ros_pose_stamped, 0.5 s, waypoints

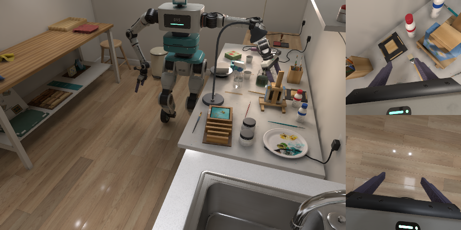R 48 -427 430, 0 -34 -94, -100 0 0, 128. L 373 744 852, 5 49 -87, 89 -42 -18, 82. Base. Camera 1916 562 1651, -76 -26 -60, -31 95 -2
right_pose: {position: {x: 0.0483, y: -0.4270, z: 0.4302}, orientation: {x: 0.698, y: -0.695, z: 0.123, w: 0.122}}
right_gripper: {position: 0.1280}
left_pose: {position: {x: 0.3729, y: 0.7440, z: 0.8525}, orientation: {x: -0.828, y: -0.501, z: -0.152, w: 0.203}}
left_gripper: {position: 0.0817}
base: {forward: 0.0000, left: 0.0000, turn_left: 0.000}

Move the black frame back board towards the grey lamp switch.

left_pose: {position: {x: 0.3468, y: 0.8639, z: 0.8310}, orientation: {x: -0.678, y: -0.654, z: -0.239, w: 0.234}}
